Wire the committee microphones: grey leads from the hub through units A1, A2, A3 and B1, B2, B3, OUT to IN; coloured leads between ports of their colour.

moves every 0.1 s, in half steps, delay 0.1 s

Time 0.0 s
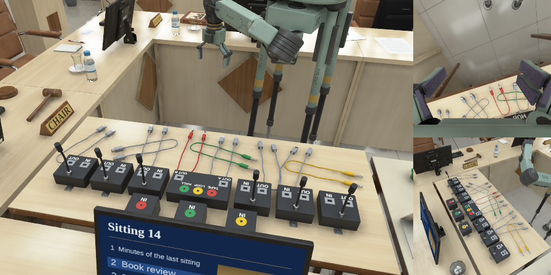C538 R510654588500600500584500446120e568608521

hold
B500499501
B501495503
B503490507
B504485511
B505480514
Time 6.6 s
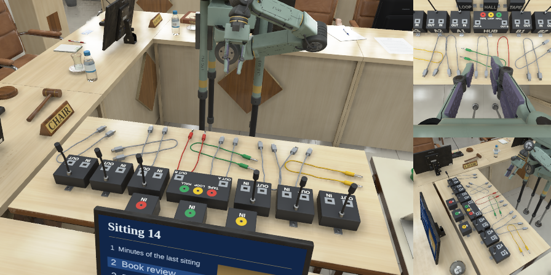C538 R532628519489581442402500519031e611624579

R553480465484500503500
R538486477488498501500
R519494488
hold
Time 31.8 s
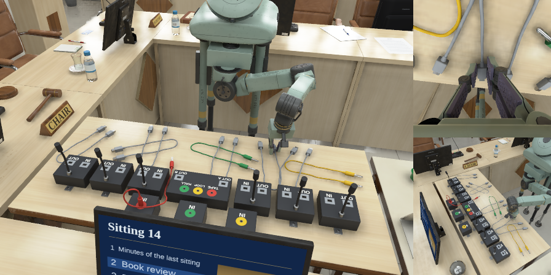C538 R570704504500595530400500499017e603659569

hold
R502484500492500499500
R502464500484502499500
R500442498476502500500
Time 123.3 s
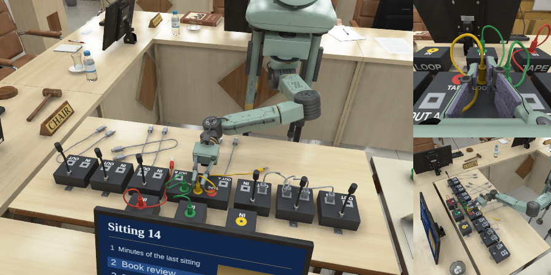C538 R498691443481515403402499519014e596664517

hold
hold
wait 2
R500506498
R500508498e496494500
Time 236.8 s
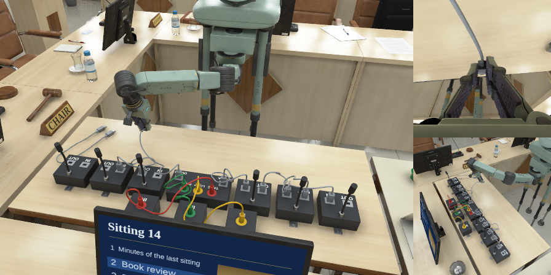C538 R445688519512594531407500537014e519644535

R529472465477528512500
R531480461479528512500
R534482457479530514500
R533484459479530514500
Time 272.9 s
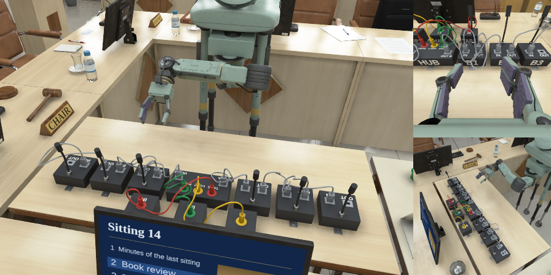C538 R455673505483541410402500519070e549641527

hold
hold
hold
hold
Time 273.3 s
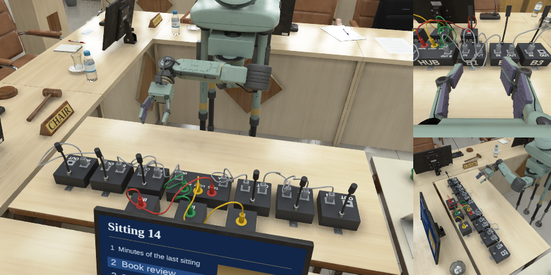C538 R455673505483541410402500519070e549641527

done
